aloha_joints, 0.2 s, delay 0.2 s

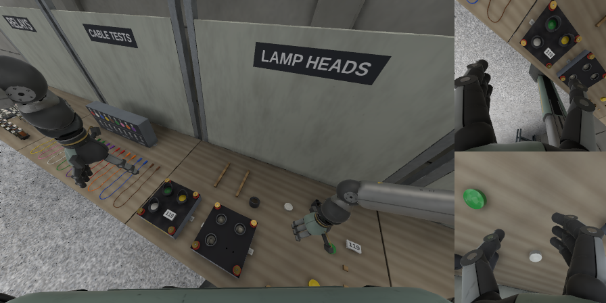R joints 79 71 -119 122 -57 -22 42, 327 -345 91, -1 1 -100, -5 100 1, 79, tips 0 -53 146, 23 42 147, 0 44 147, -23 42 147. L joints 149 63 -142 121 -81 22 -122, 425 380 391, -1 0 -100, 17 -98 0, 126, tips 0 76 145, 23 -74 147, 0 -74 147, -23 -74 147. Torso joints 924. Base. Camera 134 -1 802, 69 -1 -73, -1 -100 0
[2.601, 1.099, -2.482, 2.104, -1.413, 0.380, -2.133, 1.00, 0.000, 0.076, 0.145, 0.023, -0.074, 0.147, 0.000, -0.074, 0.147, -0.023, -0.074, 0.147, 1.383, 1.246, -2.074, 2.134, -0.995, -0.388, 0.737, 0.63, 0.000, -0.053, 0.146, 0.023, 0.042, 0.147, 0.000, 0.044, 0.147, -0.023, 0.042, 0.147, 0.924, 0.000, 0.000, 0.000]

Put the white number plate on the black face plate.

[2.599, 1.097, -2.482, 2.102, -1.412, 0.380, -2.133, 1.00, 0.000, 0.076, 0.145, 0.023, -0.074, 0.147, 0.000, -0.074, 0.147, -0.023, -0.074, 0.147, 1.359, 1.473, -2.096, 2.002, -0.890, -0.297, -0.110, 0.46, 0.000, -0.038, 0.145, 0.023, 0.036, 0.147, 0.000, 0.036, 0.146, -0.023, 0.036, 0.147, 0.924, 0.000, 0.000, 0.000]
